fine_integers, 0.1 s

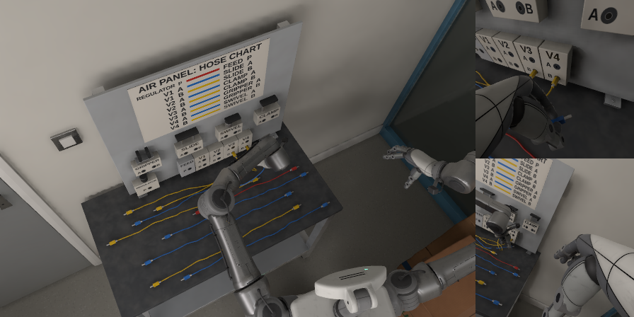R 455 -299 396, 16 24 -96, 94 27 23, 104, tips 9 -10 133, 25 112 135, 6 113 135, -11 113 131. L 745 65 82, 26 -42 -87, -48 -84 26, 0, tips 18 -40 122, 19 -62 123, 7 -48 69, -11 -46 62. Base. Camera -90 383 1598, 49 -11 -87, -17 -98 2
45542,-29860,39626,-18351,-24890,-4598,10370,876,-998,13307,2485,11226,13491,648,11269,13534,-1135,11310,13134,74509,6514,8231,26571,-6298,5097,0,1783,-3953,12242,1889,-6166,12341,733,-4834,6939,-1120,-4565,6206,0,0,0

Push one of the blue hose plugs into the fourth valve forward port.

45543,-29868,39619,-18357,-24894,-4595,10370,876,-993,13308,2491,11222,13493,655,11266,13535,-1140,11305,13136,74098,7509,9263,26695,-4053,5118,0,1980,-5440,11644,2189,-4766,11641,732,-4846,6945,-1118,-4557,6277,-1,2,0
